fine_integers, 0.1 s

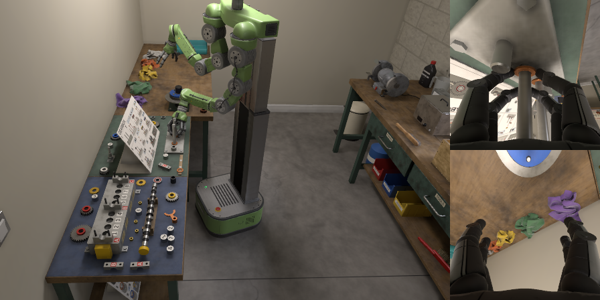R 282 -571 1112, 17 -34 -93, 88 47 -1, 126, tips 18 -74 147, 18 74 147, -18 74 147, -18 -74 147. L 393 -42 846, 46 40 -79, -64 77 1, 33, tips 19 24 146, 18 -25 146, -18 -13 143, -18 13 143. Base. Camera 849 1705 2023, -34 -74 -58, -92 39 5
28201,-57089,111235,14431,23984,-2889,12610,1842,-7384,14667,1842,7367,14672,-1843,7368,14672,-1843,-7368,14672,39307,-4228,84567,-8550,23633,3043,3272,1854,2387,14638,1842,-2484,14602,-1842,-1293,14318,-1842,1289,14320,0,0,0

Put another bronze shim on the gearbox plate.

28199,-57096,111230,14431,23984,-2886,12610,1842,-7381,14668,1842,7362,14674,-1842,7362,14674,-1842,-7362,14674,39345,-4237,84318,-8546,23653,3009,1797,1847,1547,14405,1842,-1314,14306,-1842,-1279,14316,-1842,1273,14318,5,-2,1
